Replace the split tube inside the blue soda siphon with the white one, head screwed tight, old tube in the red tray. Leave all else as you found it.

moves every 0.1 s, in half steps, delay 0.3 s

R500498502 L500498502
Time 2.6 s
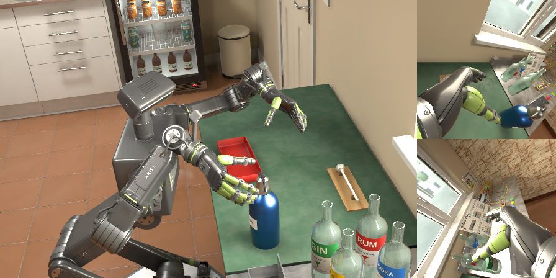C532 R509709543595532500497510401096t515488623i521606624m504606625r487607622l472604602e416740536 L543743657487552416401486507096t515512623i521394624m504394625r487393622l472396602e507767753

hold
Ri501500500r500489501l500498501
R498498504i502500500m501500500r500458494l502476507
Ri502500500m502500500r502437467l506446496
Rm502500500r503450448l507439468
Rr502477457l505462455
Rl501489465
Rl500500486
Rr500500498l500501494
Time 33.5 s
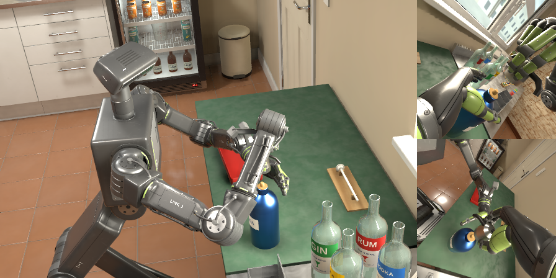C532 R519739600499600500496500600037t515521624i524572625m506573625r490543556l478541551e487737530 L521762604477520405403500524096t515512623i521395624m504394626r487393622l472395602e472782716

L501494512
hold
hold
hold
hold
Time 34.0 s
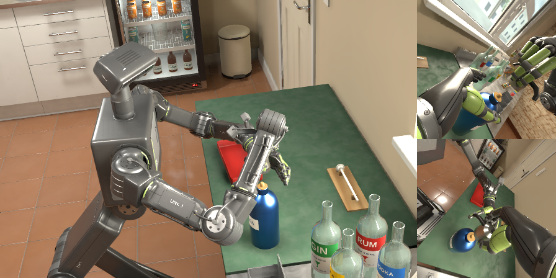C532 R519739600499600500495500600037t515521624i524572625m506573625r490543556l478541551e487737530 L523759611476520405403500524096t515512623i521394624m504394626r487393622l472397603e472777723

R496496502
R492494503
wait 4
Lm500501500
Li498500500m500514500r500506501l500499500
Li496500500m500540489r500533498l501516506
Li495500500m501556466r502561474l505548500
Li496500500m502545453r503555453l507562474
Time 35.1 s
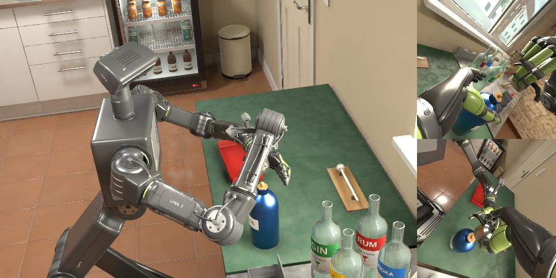C532 R519739600499600500495500600037t515521624i524572625m506573625r490543556l478541551e487736530 L523759611476520405403500524096t515512623i521394624m504394625r487393622l472397603e472777723

Lm502521463r503529450l505544452
Lm501505482l503516462
Lm501501494l500500483
Ll500498495
Lr500500498
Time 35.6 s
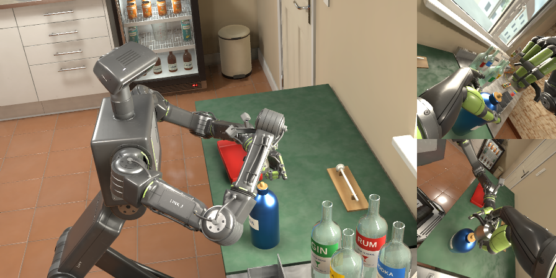C532 R519739600499600500496500600037t515521624i524572625m506573625r490543556l478541551e487736530 L523759611476520405403500524072t515512623i516394624m506456581r490459578l479462580e472777723

Ll500499497
hold
Lt500498501i500503501l501501499
R497496494502502498500 Lt500483502i500517502
R497496486504506498500e484500479
R497494468510512495500 L496498498500502500500t500487500i500513500
R496492450515518493500 Lt500492499i500510499
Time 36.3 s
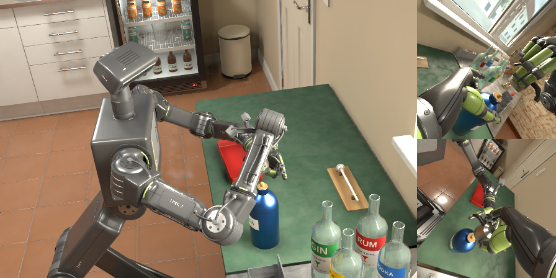C532 R519739600499600500495500600037t515521624i524572625m506573625r490543556l478541551e487736530 L523759611476520405403500524071t515512623i515395624m507457575r490460566l478461560e472777723

R496490434521526490500 L498496496500504500500t500490500i500511500
R495488422525532490500 L498496496500504498500t500496500i500502500
R495488414527534488500 L498496498500504498500t500485499i501512499m500500498r500500499l500499499
R494488412527534488500 L498496498502506500500t500497500i500504500m499500500r500500501l500499500
R495490416527532488500 L500496498t499497500r500500501
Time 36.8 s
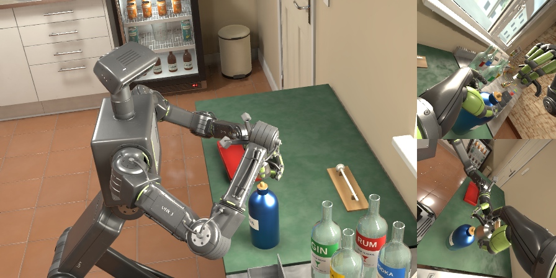C532 R519738590506599512509488599037t515521624i524572625m506573625r490543556l478541551e476739518 L523759611475520405403500526038t515491624i515418625m507457575r490460566l479461560e472776723

R495492422525530488500e367458447 L500496500500504500500t500492499i500509499m500499500r500500499l500500499
R494492428523528490500e362416460 L498498500500504500500t500499500i500499500r501500500l500501500
R495488438521526490500e368376479 L498498500500504500500t500501500r501500500
R497488442519526490500e392374499 L498496500500504500500m500500501r500500501
R499492442519526490500 L498496500i499498500
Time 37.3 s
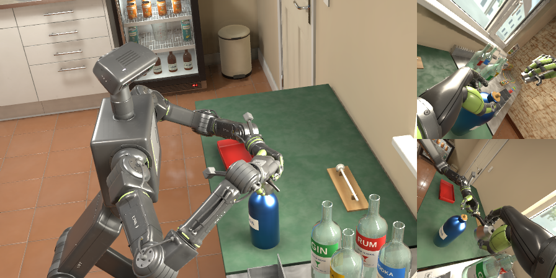C532 R519735567524592532535461585037t515521624i524572625m506573625r490543556l478541551e443736500 L523759610471521407405500530025t515482624i516426625m506457574r490460566l479460559e474775723

R499492440519526490500 L500498500500502500500
R497492442519524492500e450504504 L500498498500504500500
R495492446517522492500e458534500 L498496498
R495492448517522492500e464546499 L498496498500504498500
R496494454515520493500e468542501
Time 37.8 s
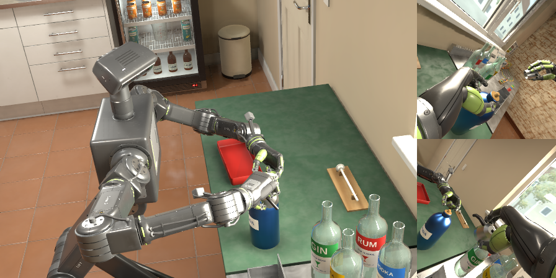C532 R519733550541582541549443565037t515521624i524572625m506573625r490543556l478541551e416712500 L523759610468521408405500533027t515482624i515424625m506456574r490460566l478461560e475774723

R497496466512514495500e480530502 L498498502500502500500
R496496480508508497500e486520501
hold
hold
hold
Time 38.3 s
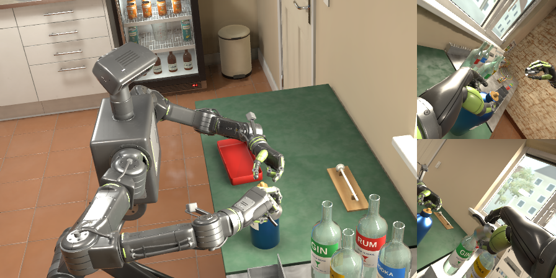C532 R519732536554572544556430545037t515521624i524572625m506573625r490543556l478541551e407721500 L522758609465522409407500536027t515482624i515424625m506456574r490460566l478461560e476773722

hold
R498496502
R498494504
hold
L498498504
hold
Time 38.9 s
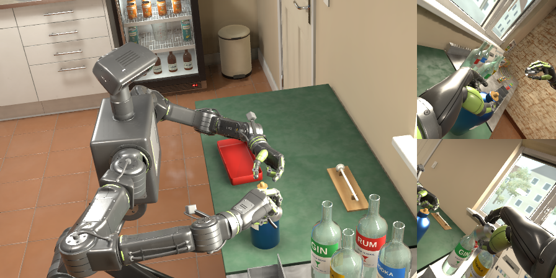C532 R519732535555571544556429543037t515521624i524572625m506573625r490543556l478541551e406722500 L523758609465522409407500536027t515482624i515424625m506456574r490460566l478461560e476773722

hold
L495498494t500496500i500503500
L493496485t500494500i500505500
L490494475
L487496471t500496500i500505500
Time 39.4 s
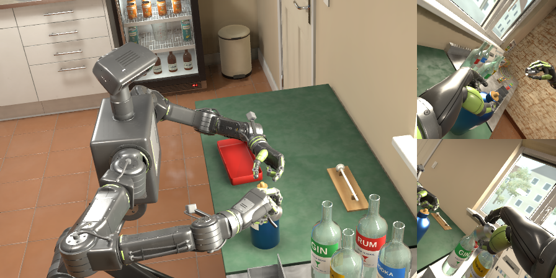C532 R519731536555571544556429543037t515521624i524572625m506573625r490543556l478541551e406722500 L523758609465522409407500536027t515482624i515424625m506456574r490460566l478461560e476773722

L488496475t500496500i500505500
L490496483t500498500i500502500
L495498492t501493499i501507499m500500498r500500498l500499499
Lt500498500i500502500m500500499r500500499l501500500
L498500502t500494499i501507499m500500498r500500499l501500499
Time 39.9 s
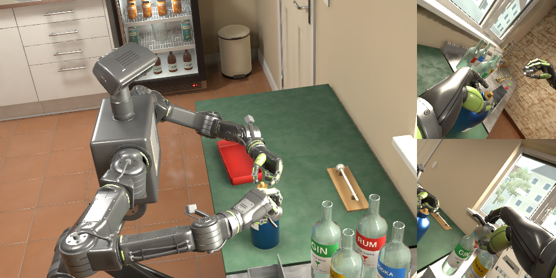C532 R519731535555571544556429543037t515521624i524572625m506573625r490543556l478541551e406722500 L520758602465522409407500536017t515476624i515430625m506456574r490460566l478461560e478774718

Lt500499500i500501500m500500501r500500501l501500500
Lt500494499i500506499m500500499r500500499l500500499
Lt499498501i499502501m500500502r500500501l500500501
Lm500500501
Lt500498501i500502501
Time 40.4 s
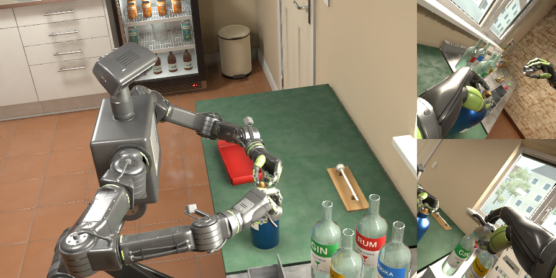C532 R519731536555571544556429543037t515521624i524572625m506573625r490543556l478541551e406722500 L520758601465522409407500536008t515470624i516437625m506456573r490460565l479461559e478775717

Lt500495500i501505500
Lt500494500i501506500
Lt500499500
Lt501494498i501506498r500500499l500500499
Lt501488495i502511495m500500497r500500497l500500498
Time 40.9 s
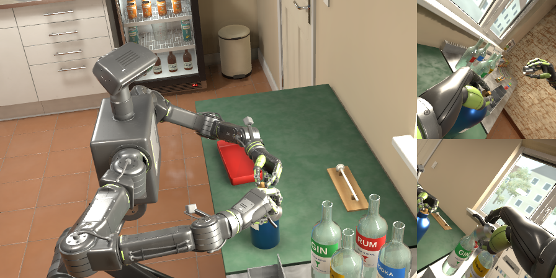C532 R519731536555571544556429543037t515521624i524572625m506573625r490543556l478541551e406722500 L520758601465522409407500536003t515466625i516440626m506456574r490460566l479461560e478775717

Lt502483494i502514494l501500497
Lm500500497r500500497
Lm500500497r500500497l501499497
Lm500500497r500500497
Lm500500497r500500497l500500498
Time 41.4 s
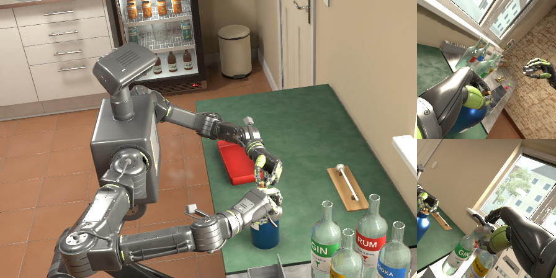C532 R519731535555571544556429543037t515521624i524572625m506573625r490543556l478541551e406722500 L520758601465522409407500536001t515465624i516443625m506456572r490460564l479461558e478775717

Lm500500497r500500497l500500498
L500494502
L500488502m500500497r500499498l500499498
L498472502
L498452502m500500497r499499498l500499498
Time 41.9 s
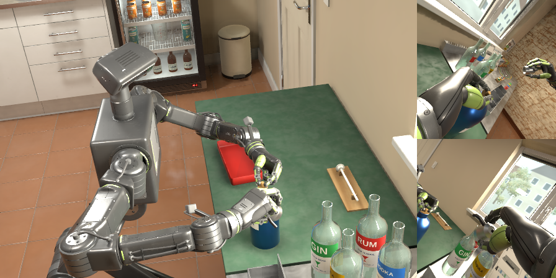C532 R519731536555571544556429543037t515521624i524572625m506573625r490543556l478541551e406722500 L520758601465522409407500536001t515465624i516443625m507456568r491460559l479460554e478775717

L498428502
L498410502
L498394502m500499499r500498499l500499499
L498384502
L498380502
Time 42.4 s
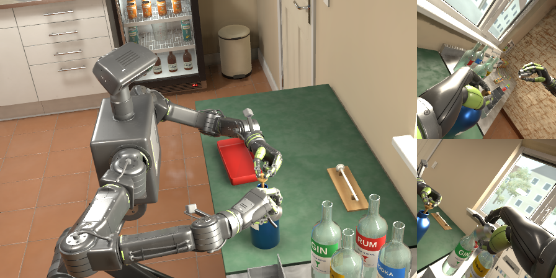C532 R519731536555571544556429543037t515521624i524572625m506573625r490543556l478541551e406722500 L520748601465521409407500536001t515465624i516443625m507456564r490459557l479459551e482771716

L498382504
L497396510504500500500
L496418518510498499500
L491456537518496498500
L489496557526494498500
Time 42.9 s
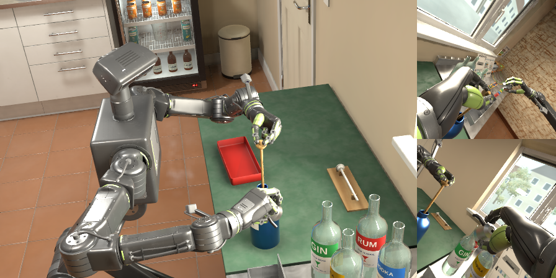C532 R519731535555571544556429543037t515521624i524572625m506573625r490543556l478541551e406722500 L520718601465522409407500536001t515465624i516443625m507455563r490457556l478458550e493754712

L489534575536492497500
L485560586542492498500
L484574588546492498500
L484578588548490498500
L486578590548490498500
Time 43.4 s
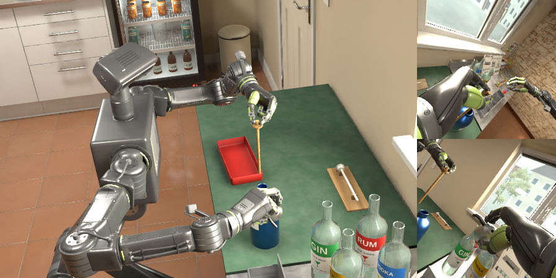C532 R519731536555571544556429543037t515521624i524572625m506573625r490543556l478541551e406722500 L518711613470541414405494530001t515465624i516443625m507455563r490457556l478458550e493740720

L488578589548492498500
L490580589548492498500
L494580589550490498500
L496580589550490498500
L496580587548490498500
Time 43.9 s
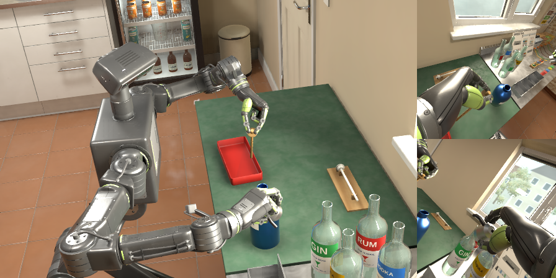C532 R519731535555571544556429543037t515521624i524572625m506573625r490543556l478541551e406722500 L515734638478575437402485516001t515465624i516443625m507455563r490457556l478458550e484735736

L493580585548490498500
L489582585548490498500
L485584584548490498500
L481582582546490498500
L478572574540492499500
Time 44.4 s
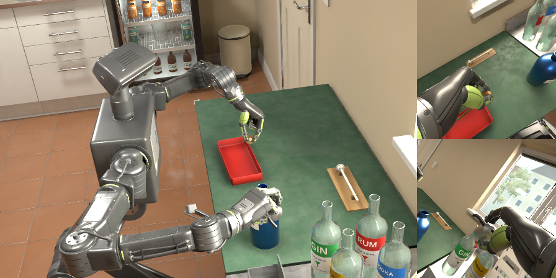C532 R519731536555571544556429543037t515521624i524572625m506573625r490543556l478541551e406722500 L514758663485595475401484499001t515465624i516443625m507455563r490457556l478458550e476734745

L477562562534494499500
L482544546526496498500
L488528529516496499500
L495512514
L499502506502500500500
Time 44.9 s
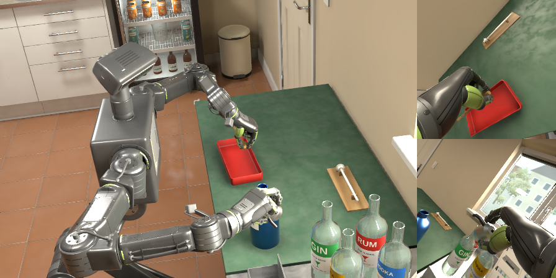C532 R518731536555571544556429543037t515521624i524572625m506573625r490543556l478541551e406722500 L510779685487598512402489485001t515465624i516443625m507455563r490457556l478458550e470738749

hold
hold
L498508500
L498520498
L498538496
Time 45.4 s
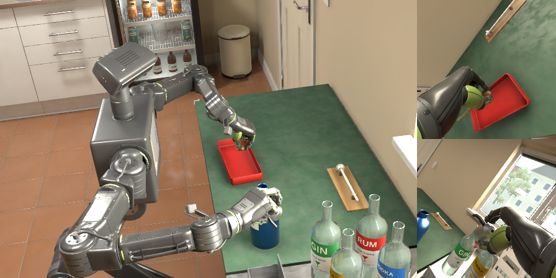C532 R518731536555571544556429543037t515521624i524572625m506573625r490543556l478541551e406722500 L508783689487597519402490483001t515465624i516443625m507455563r490457556l478458550e469739750

L499550494
L497558494500498500500
L498560496
L498558498500500500500
L498550500
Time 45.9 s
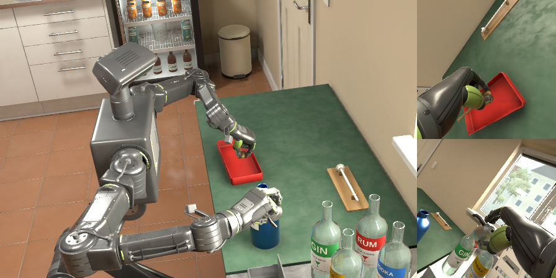C532 R518731536555571544556429543037t515521624i524572625m506573625r490543556l478541551e406722500 L508792688487597519402490483001t515465624i516443625m507455563r490457556l478458550e469743749

L498540502
L500532502
L500522502
L498512500t501489497i501510497
Lt500496499i500503499
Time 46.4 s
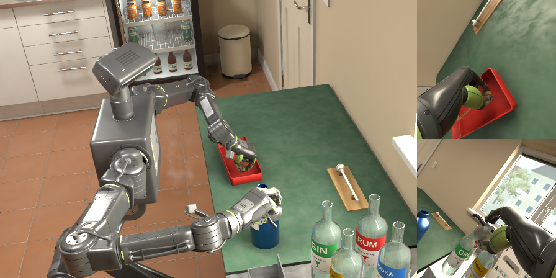C532 R518731535555571544556429543037t515521624i524572625m506573625r490543556l478541551e406722500 L508806687486597520402490483001t515465624i516443625m507455563r490457556l478458550e468749747

L498500502t500501500i500499500
Lt500503500i500497500
Lt500505500i499496500
Lt500506500i499494500m500501505r500502504l500502504
L500498502t500504500m500501504r500501504l500501503
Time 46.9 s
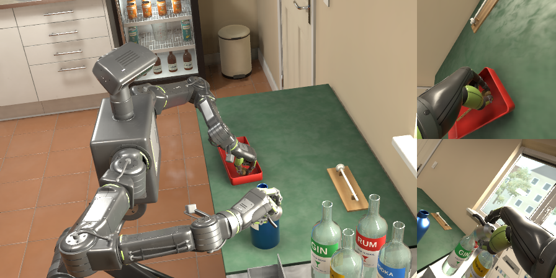C532 R518731535555571544556429543037t515521624i524572625m506573625r490543556l478541551e406722500 L508809687487597519402490483003t515466625i516441626m507455563r490457556l478458550e468751747

Lm500501507r500502507l501502506
Ll500501503
Lm499499504r500500504
Lm499500502r500500502l500500502
Lm500500502r500500502
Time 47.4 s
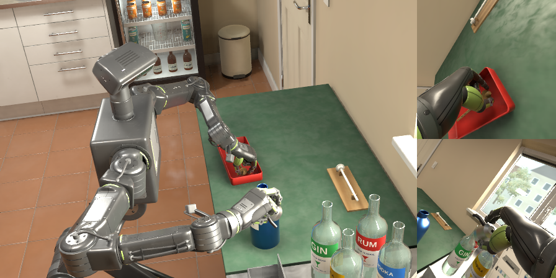C532 R518731535555571544556429543037t515521624i524572625m506573625r490543556l478541551e406722500 L508809687487597519402490483011t515472625i515434626m507456569r490459562l478460555e468751747

Lm500500502
Lm500500502r500500501l501500502
Lm500500502r500500501
Lt500502500i500499500
L498488502
L498476502i500499500
L500458502
L502442502
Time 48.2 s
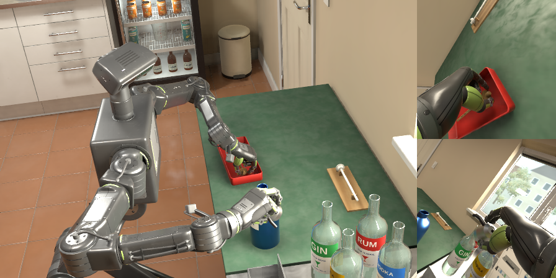C532 R518731535555571544556429543037t515521624i524572625m506573625r490543556l478541551e406722500 L508809687487597519402490483012t515472625i515434626m506457574r490460566l479461559e468751747

L508432501
L518432502498500498500t500505500i500495500
L540444502492502495500t500509500i500491500
L563462505489502493500
L585482507485502491500
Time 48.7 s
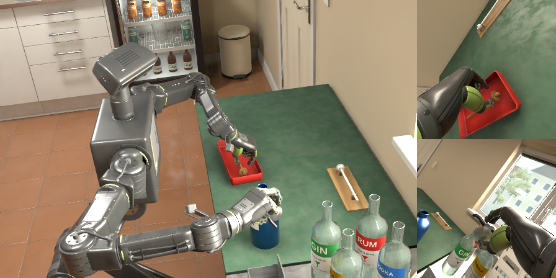C532 R518731536555571544556429543037t515521624i524572625m506573625r490543556l478541551e406722500 L509796687487597519402490483014t515474625i515433626m506456574r490460566l479461560e470746748

L603496505481504488500
L613504506479504486500
L615508506479504484500
L615510506479504484500
L615510506479504484500
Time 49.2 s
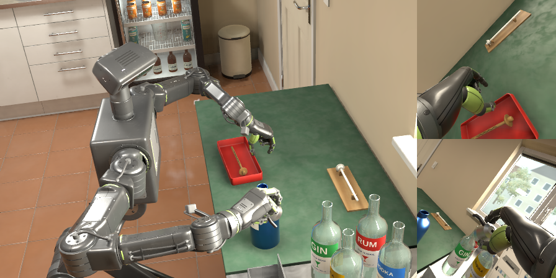C532 R518731536555571544556429543037t515521624i524572625m506573625r490543556l478541551e406722500 L528788687494599508401495486027t515483625i515424626m506456574r490460566l479461560e470742748

L615510506479504484500
L615510504479504484500
L613510504481504484500
L611510504481504484500
L597508506483502485500
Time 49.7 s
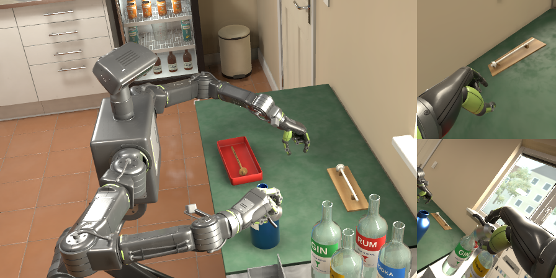C532 R519731536555571544556429543037t515521624i524572625m506573625r490543556l478541551e406722500 L561790688507599488401505489027t515483625i515424626m506456574r490460566l479461560e476745743

L581506505485502487500
L556504503489502491500
L536502503493500493500
L516500503
hold
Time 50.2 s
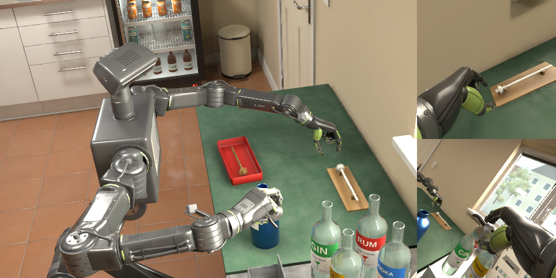C532 R519731535555571544556430543037t515521624i524572625m506573625r490543556l478541551e406722500 L589793688517594471402515491027t515483625i515424626m506456574r490460566l479461560e486749729

Ri498486497m500487495 L498500502
hold
L498500500t500493500i500506500
L498504500
L498512498t500494500i500506500
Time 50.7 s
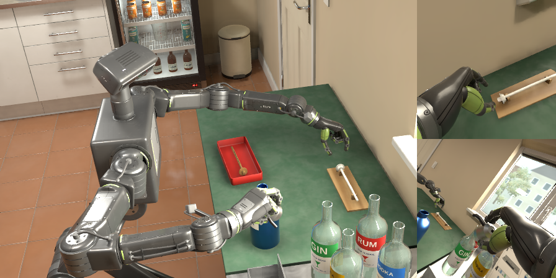C532 R519731536555571544556429543037t515520624i524572625m506573625r490543556l478541551e406722500 L594793688520593469402518491027t515483625i515424626m506456574r490460566l479461560e488749725

L500520496t500499500
L500524496t501494499i501507499m500500499r500500499l500500499
L500528496t500498500i500502500m499500500r499500500l500501500
L500530496t500495499i500506499r500500499l500500499
L499530494t500501500i499499500m500500501r500500501l500500501
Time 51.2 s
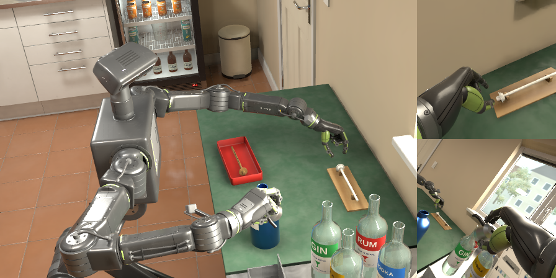C532 R519731536555571544556429543037t515520624i524571625m506572625r490543556l478541551e406722500 L594796687520593469402518491018t515476625i515430626m506456574r490460566l479461560e489750724

L499528494
L500520496
L498514500t500497500i500503500
L498506500i500504499m500500499r500500499l500500499
L500500498i500503500m499500500
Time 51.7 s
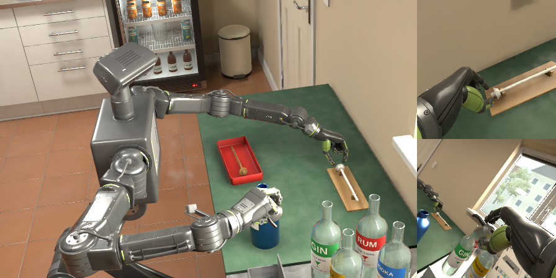C532 R519731536555571544556429543037t515520624i524571625m506572625r490543556l478541551e406722500 L595804685520593469402518491013t515473624i515434625m506457574r490460566l479461560e489754720

L500496496t500497499i500504499m500500499
L499496494t500499500i500500501m500500501l501500500
L499496492t500496499i500503499m500500499
L499498492t501495499i501504499m500500498r500500498l500500498
Lt500500501i500499500m500500501r500500501l500500501
